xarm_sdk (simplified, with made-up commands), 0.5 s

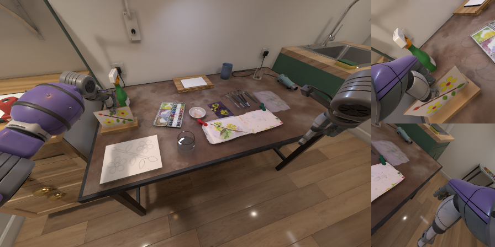R 309 -499 193, 0 0 -100, 17 -98 0, 96, tips 15 -12 123, 21 106 124, 4 106 125, -13 107 122. L 725 177 118, -1 6 -100, -98 17 2, 0, tips 15 -39 124, 20 -54 126, 4 -52 125, -13 -49 121. Base. Camera 176 -22 522, 66 -19 -72, -28 -96 0
right.set_servo_cartesian([309.5, -498.7, 192.6, 179.9, 0.3, 10.0])
right.set_gripper_position(850)
right.move_thumb(15.0, -12.1, 123.0)
right.move_index(21.0, 105.7, 124.2)
right.move_middle(3.9, 105.9, 125.5)
right.move_ring(-12.5, 106.7, 121.6)
left.set_servo_cartesian([724.7, 177.2, 118.5, 178.9, 3.1, -100.0])
left.set_gripper_position(0)
left.move_thumb(15.3, -39.2, 124.1)
left.move_index(20.1, -54.0, 125.5)
left.move_middle(4.3, -51.8, 124.8)
left.move_ring(-12.5, -49.0, 121.5)
base.move(0.0, 0.0, 0.0)

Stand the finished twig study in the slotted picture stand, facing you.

right.move_thumb(14.9, -12.0, 123.1)
right.move_index(21.1, 105.6, 124.3)
right.move_middle(3.9, 105.8, 125.5)
right.move_ring(-12.6, 106.7, 121.6)
left.set_servo_cartesian([724.9, 177.3, 111.1, 178.9, 3.1, -99.9])
left.move_thumb(14.7, -56.2, 117.2)
left.move_index(19.8, -42.3, 120.8)
left.move_middle(4.6, -47.0, 122.6)
left.move_ring(-12.6, -47.5, 120.7)
base.move(0.0, 0.2, 0.0)
